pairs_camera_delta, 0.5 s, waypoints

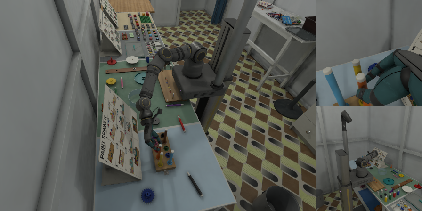R 4 194 798, 64 72 25, -48 64 -60, 6, tips 12 27 104, 13 53 105, 6 38 52. Base. Camera 858, 5 -67 -74

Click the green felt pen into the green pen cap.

position x=+0 y=+0 z=+0 rotation rx=+0.1 ry=-0.1 rz=+0.0 grip=+10 thumb thumb_x=+0 thumb_y=-8 thumb_z=+0 index index_x=+0 index_y=+7 index_z=+0 middle middle_x=+0 middle_y=-1 middle_z=+7 | base forward=+0 left=+0 turn_left=+0.0
